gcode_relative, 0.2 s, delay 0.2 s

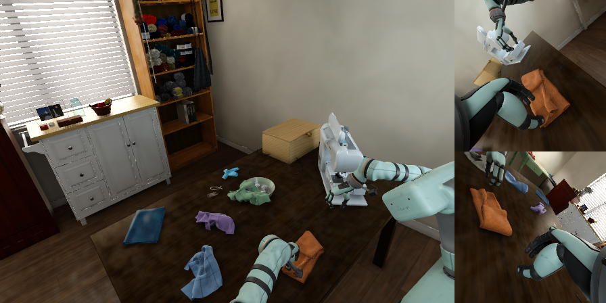R 549 -160 132, 0 -1 -100, 71 71 0, 25, tips 13 21 104, 18 59 105, 4 58 105. L 495 145 72, 3 -8 -100, -37 92 -9, 33, tips 13 -17 104, 18 -62 105, 3 -62 105. Base. Camera 85 600 845, 77 -44 -47, -54 -84 -8

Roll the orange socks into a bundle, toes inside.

T2 G91 G1 X1.1 Y-1.1 Z-7.5 A0.0 B0.0 C0.0 S32.5
